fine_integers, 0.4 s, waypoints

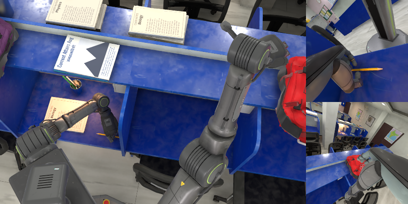R 746 -8 1763, 13 15 -98, 99 -11 11, 114, tips 18 -13 147, 25 124 148, 5 125 149, -15 125 145, -33 123 122. L 403 382 778, 7 -5 -100, 28 96 -3, 11, tips 21 -35 128, 21 -77 130, 7 -52 89, -12 -48 79, -25 -47 71. Camera 166 -240 2563, 28 33 -90, 81 -59 4
74561,-791,176307,-23057,-20732,-3037,11420,1777,-1274,14696,2509,12412,14841,471,12469,14912,-1492,12514,14471,-3343,12299,12237,40307,38210,77799,4303,30306,-620,1145,2055,-3510,12815,2080,-7716,12962,722,-5155,8851,-1218,-4780,7871,-2512,-4662,7058

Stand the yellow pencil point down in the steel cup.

74504,-770,176331,-23053,-20734,-3040,11420,1773,-1264,14699,2510,12407,14843,469,12464,14914,-1494,12507,14474,-3343,12294,12240,40136,37706,75171,4851,30373,-975,1115,2063,-3548,12819,2018,-7731,12948,715,-5154,8859,-1234,-4798,7887,-2558,-4672,7062
